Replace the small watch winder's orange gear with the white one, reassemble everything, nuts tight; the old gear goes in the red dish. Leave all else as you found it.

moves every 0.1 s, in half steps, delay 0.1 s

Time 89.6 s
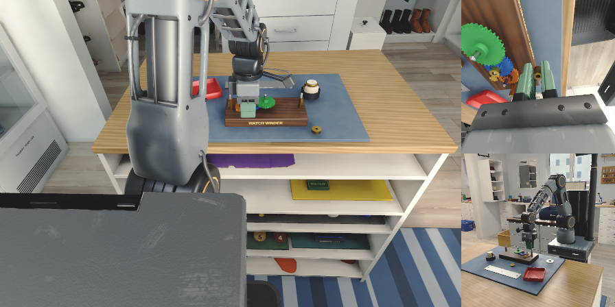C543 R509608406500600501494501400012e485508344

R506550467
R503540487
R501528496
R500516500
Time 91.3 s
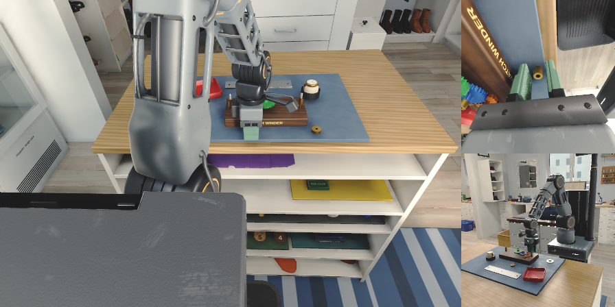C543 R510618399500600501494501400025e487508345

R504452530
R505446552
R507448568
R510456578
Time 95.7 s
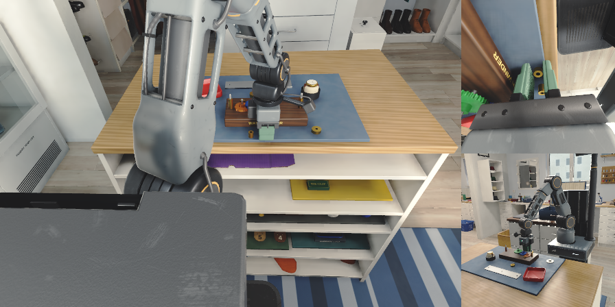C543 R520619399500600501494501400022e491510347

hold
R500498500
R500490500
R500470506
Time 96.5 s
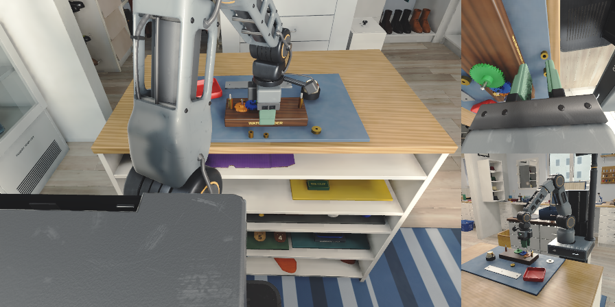C543 R520605403500600501494501400025e488508343

R505464592
R505484581
R504502557
R501510529
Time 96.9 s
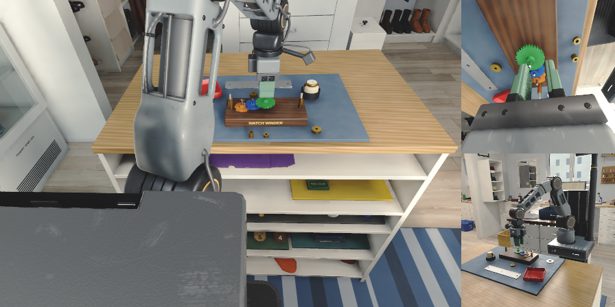C543 R521598421500600500495500400028e490511351

R501508510
hold
hold
hold
hold
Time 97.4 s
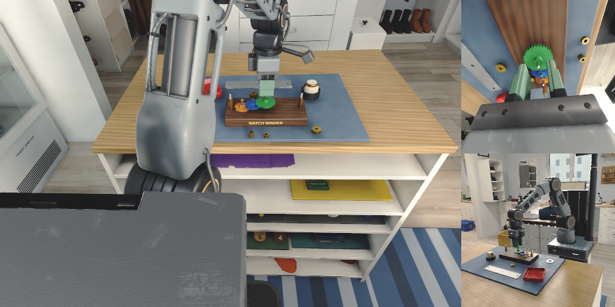C543 R521599423500600501494501400028e491513354

hold
R500508500
R500516500
R500528500
R500536500
R500532500
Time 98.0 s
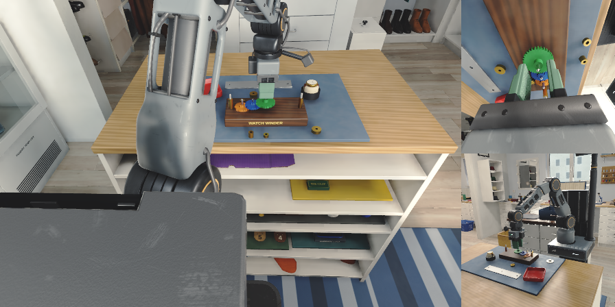C543 R522602423500600501494501400028e492513355

R498522501500500500471
hold
R500504500
hold
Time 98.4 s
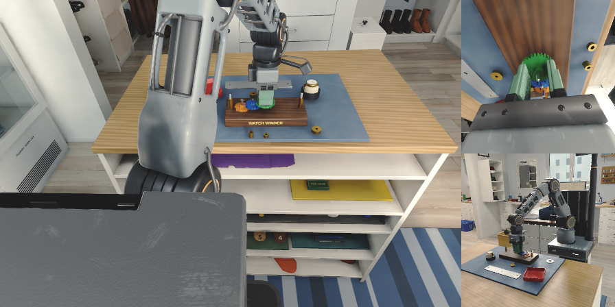C543 R521606423500600501494501400027e492514357

hold
hold
hold
hold
R500490500
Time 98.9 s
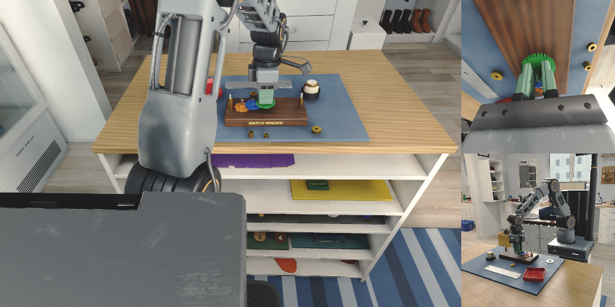C543 R521606423500600501494501400014e492514357

R500478500
R500462500
R501456504
R506464523
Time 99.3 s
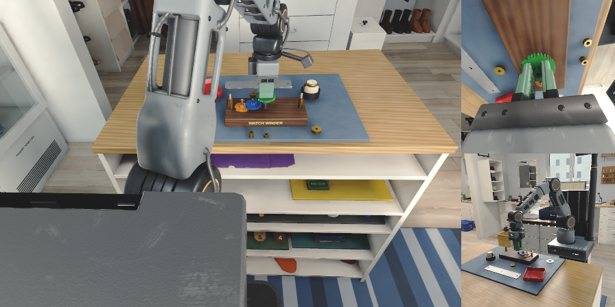C543 R521599423500600501494501400014e491513354

R515482550
R522504579
R528524594
R525552591
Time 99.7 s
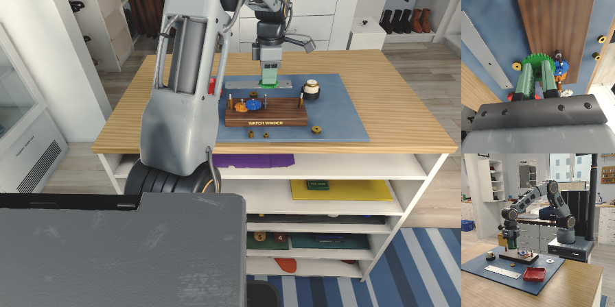C543 R525597435500600500495500400014e494517360

R520574571
R513582544
R507574519
R501554504
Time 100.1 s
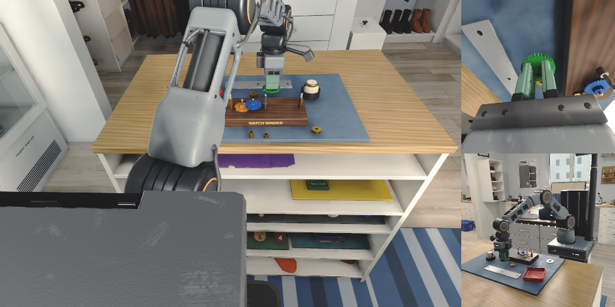C543 R529611448500600500495500400014e499530375

R500534500
R500516500
R500506500
hold
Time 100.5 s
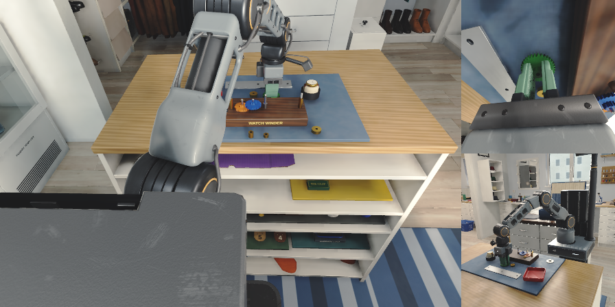C543 R529617449500600501495501400014e500533377

hold
R500504500500500500513
hold
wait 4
R500498500
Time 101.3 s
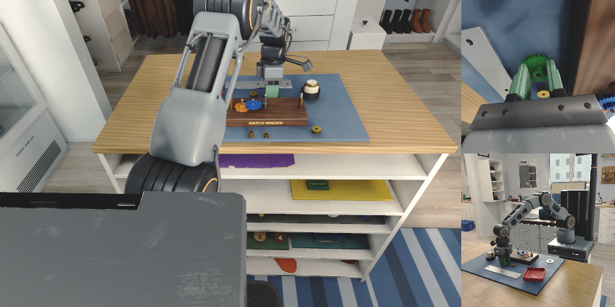C543 R529617449500600501495501400027e500534377

R500490500
R499470498
R497444495
R489430480
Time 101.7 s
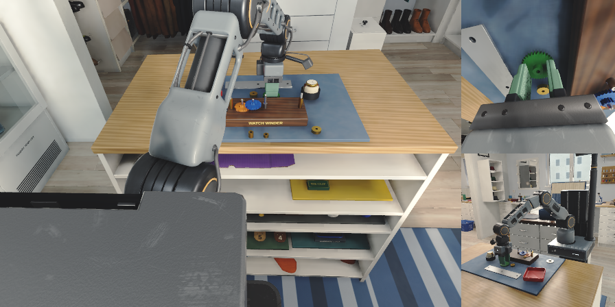C543 R529614448500600501495501400027e500532376

R475430461
R463444444
R453468430
R451490422
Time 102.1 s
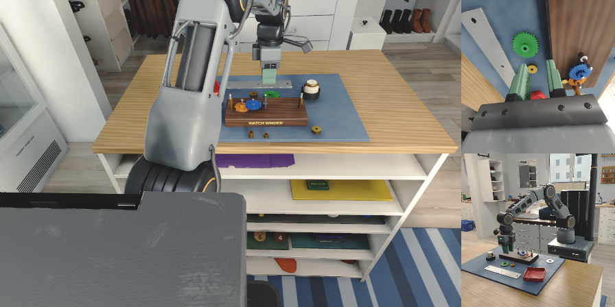C543 R524600441500600501495501400027e495522367

R451504422
R461514438
R476522463
R490522484
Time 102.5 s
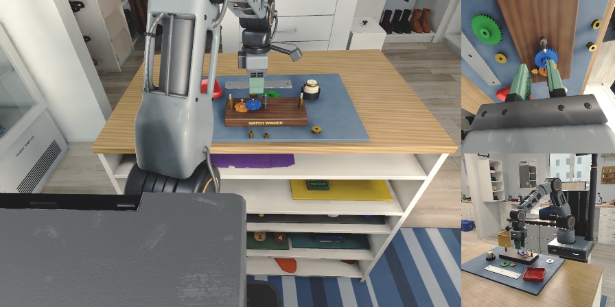C543 R514599425500600501495501400027e489513354

hold
hold
R500502500
hold
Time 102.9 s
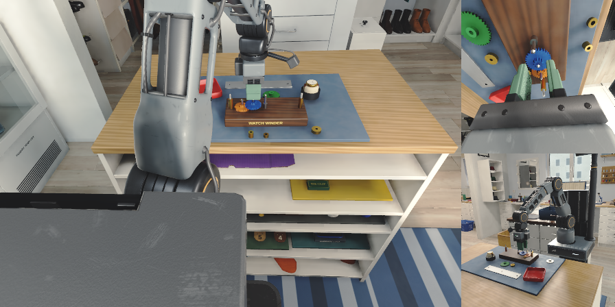C543 R513602423500600501494501400027e488512354

R500508500
R500520500
R500530500
R500534500
R498526501500500500472
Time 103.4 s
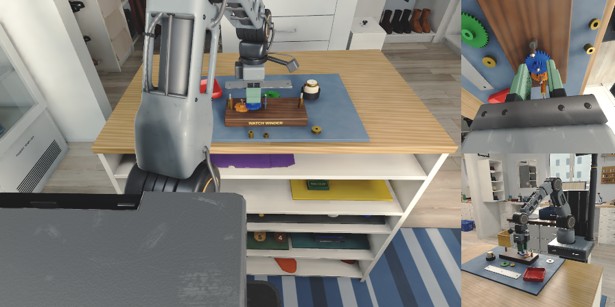C543 R513605423500600501494501400027e489513355

hold
R500504500
hold
hold
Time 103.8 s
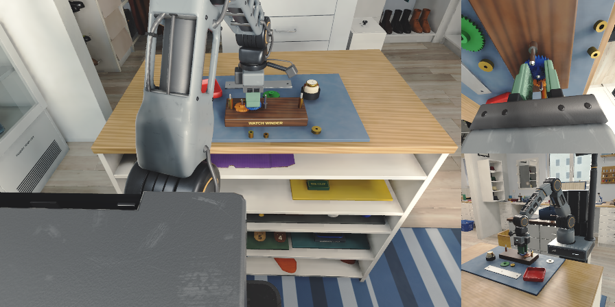C543 R513608423500600501494501400018e489514357

hold
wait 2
R500494500
R500484500
R500470500
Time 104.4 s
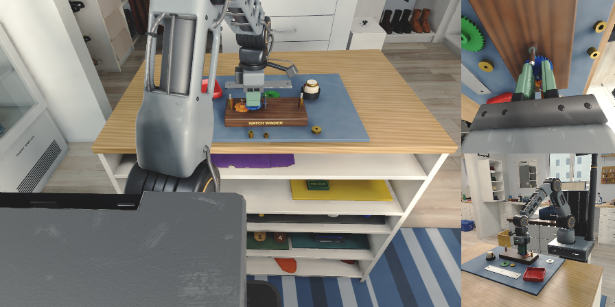C543 R513608423500600501494501400014e489514356

R499464502
R490472519
R482488542
R472508567
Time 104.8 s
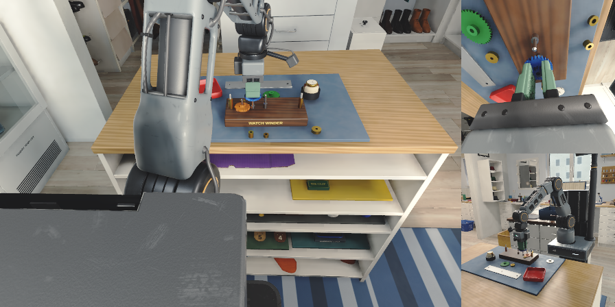C543 R512601425500600501494501400014e488512354

R462526584
R459542589
R464552584
R474558560
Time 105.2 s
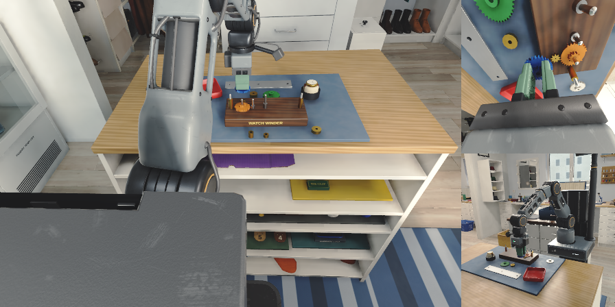C543 R505605441500600500495500400014e487520367

R484558535
R493546514
R499530502
R500516500
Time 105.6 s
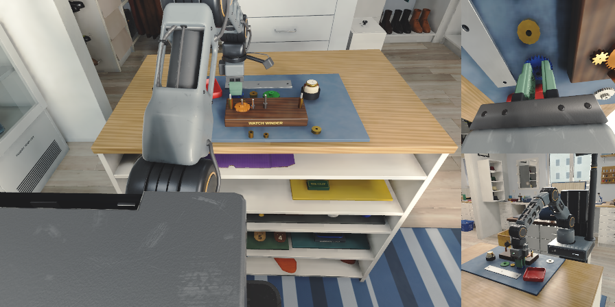C543 R501616450500600500495500400014e487528376

hold
hold
R500506500500500500513
hold
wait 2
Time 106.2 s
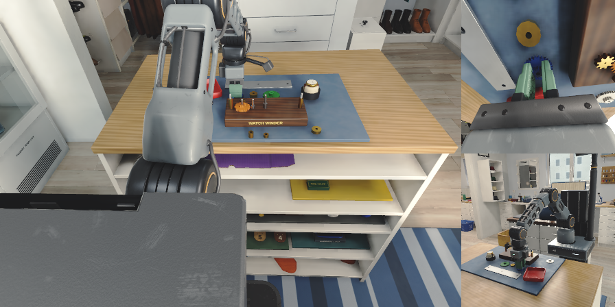C543 R501617450500600501494501400014e487529377

hold
hold
hold
hold
R500498500
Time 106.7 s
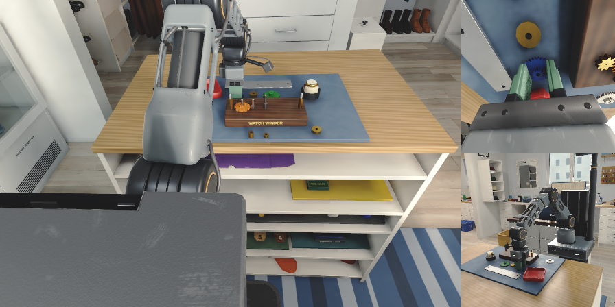C543 R501618450500600501494501400027e487529377

R500490500
R500472494
R504450483
R507436465
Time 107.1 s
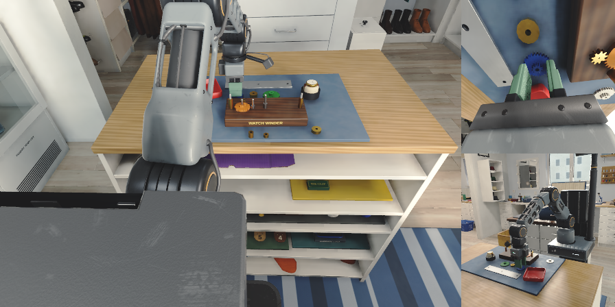C543 R501613449500600501495501400027e487528376

R509438446
R511446429
R514456418
R514476420
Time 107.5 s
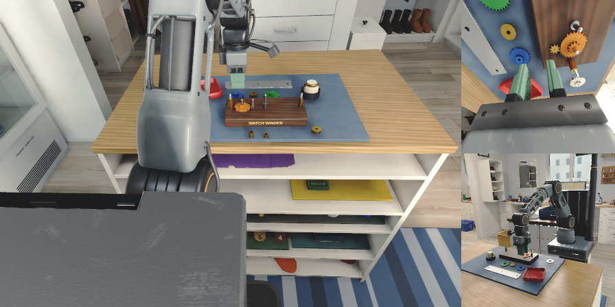C543 R503599434500600501494501400027e486515360

R511506431
R506526453
R504532476
R502526493
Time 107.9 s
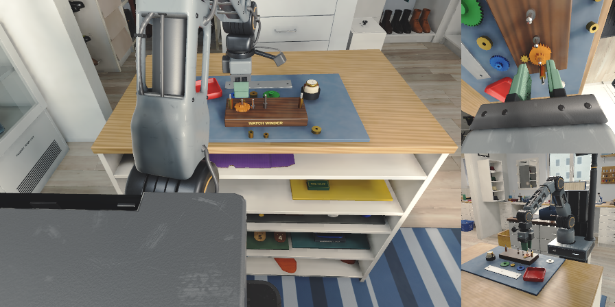C543 R505601424500600501494501400027e485511353

hold
hold
R500502500
hold
R500510500
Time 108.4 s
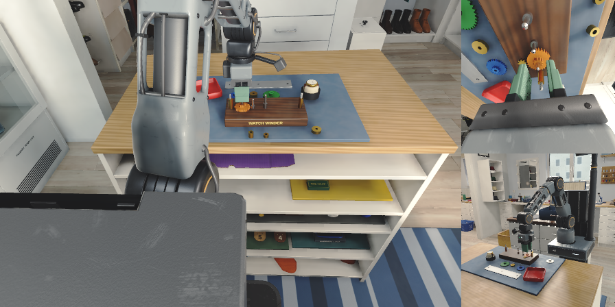C543 R505604424500600501494501400027e486512354

R500520500
R498530501
R498534499
R499526498500500500472
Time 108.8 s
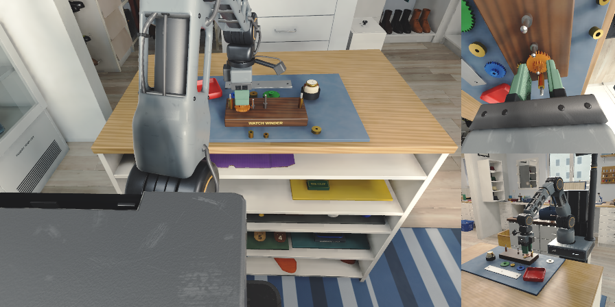C543 R505608424500600501494501400027e486513356

R500512500
hold
R500502500
hold
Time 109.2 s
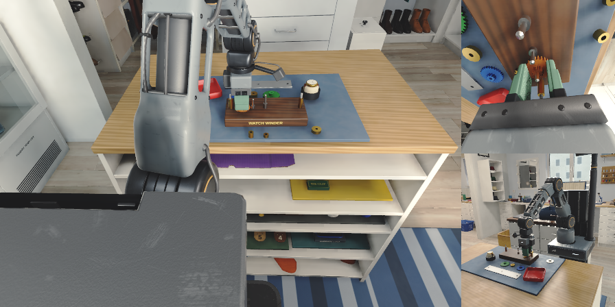C543 R505610424500600501494501400027e487513357

hold
hold
hold
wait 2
R500490500
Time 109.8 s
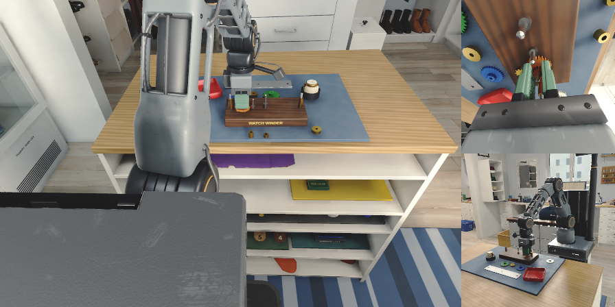C543 R505610424500600501494501400014e487513357

R500478500
R500462500
R501452502
R494438508
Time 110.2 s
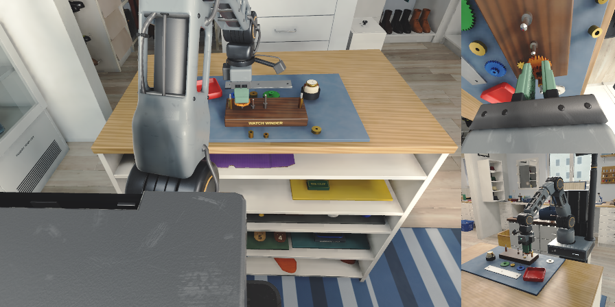C543 R505604424500600501494501400014e486512355

R483434521
R463458542
R448490561
R439520574
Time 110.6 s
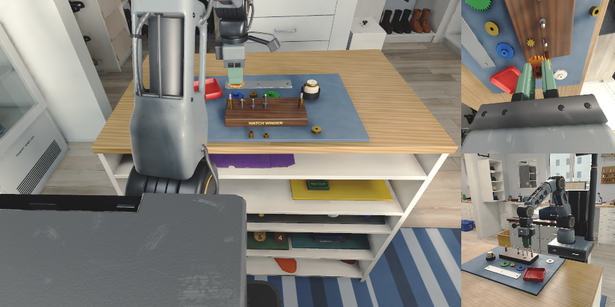C543 R499593430500600501494501400014e484511353

R435536575
R435544575
R435544575
R437544574
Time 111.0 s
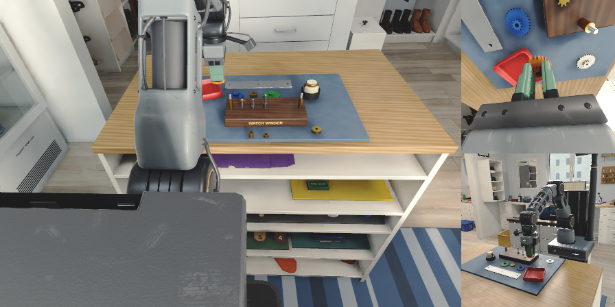C543 R486599446500600500495500400014e481518366

R441544569
R459540548
R478534526
R492520510
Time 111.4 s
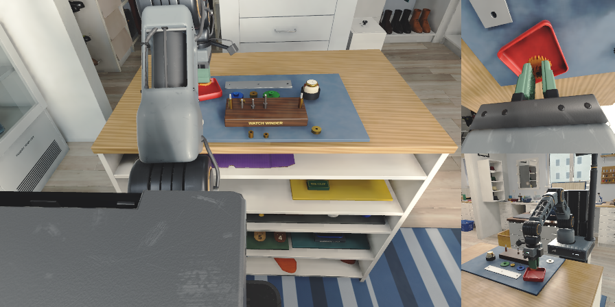C543 R475608458500600500495500400014e476529378

R497508505
hold
hold
R502510499
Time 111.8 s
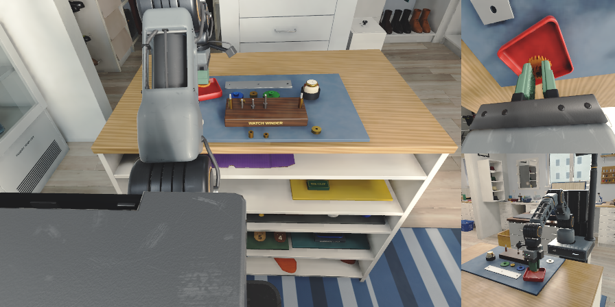C543 R474609459500600501495500400014e476531380

R502516499
R502526499
R500532500
R500530500
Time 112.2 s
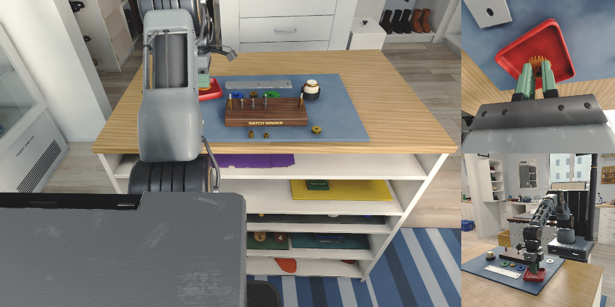C543 R475613459500600500495500400014e476532381

R499522498500500500513
R500512500
hold
hold
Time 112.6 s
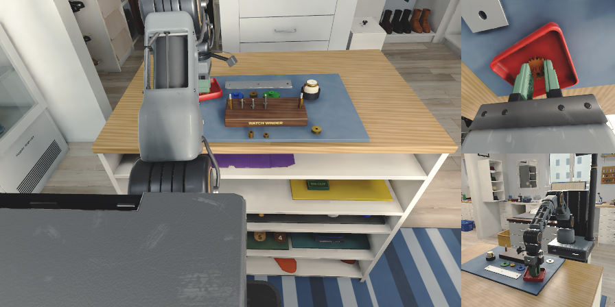C543 R475616459500600501494500400025e476533382

hold
hold
R500488500
R501474496500502500500
R498468476500508500500
